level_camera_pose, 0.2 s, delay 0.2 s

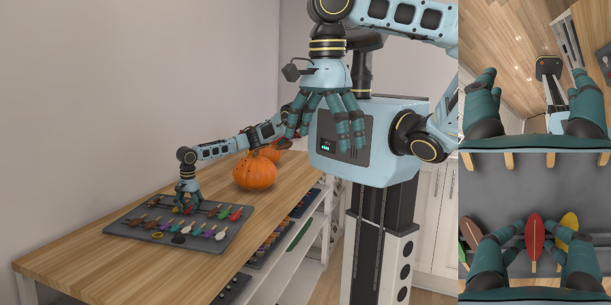R -166 567 1297, 0 100 0, -93 0 36, 28, tips 18 -22 131, 19 23 131, -19 22 132, -19 -23 131. L 163 129 606, 0 100 0, -53 0 85, 112, tips 19 66 131, 19 -66 131, -19 -66 131, -19 66 131. Base. Camera 587, 0 25 97, 100 1 0
R459642574500600500407500536028t500500500i500500500m500500500r500500500 L541532401500600500447500585112t500500500i500500500m500500500r500500500 B500500500

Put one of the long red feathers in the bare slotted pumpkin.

R459642574500600500407500536008t500520492i500470487m500470486r500530487
